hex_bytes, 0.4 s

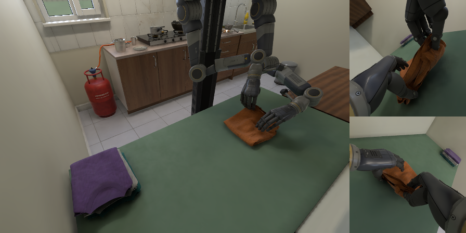R 393 466 680, 18 98 -6, -53 5 -85, 0, tips 18 44 121, 20 61 126, 4 58 125, -13 52 122, -28 54 109. L 422 518 578, -43 90 -9, 83 43 35, 80, tips 15 1 125, 21 -94 126, 4 -94 126, -12 -95 122, -28 -96 107. Base. Camera 1354, -1 61 79, 100 2 0

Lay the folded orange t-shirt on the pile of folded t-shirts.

800800800800800800FFF8008008008008008008008008008008008008008008007FE8338048008008004778027D280080181B8007FF8388007FF835804800835819800800800
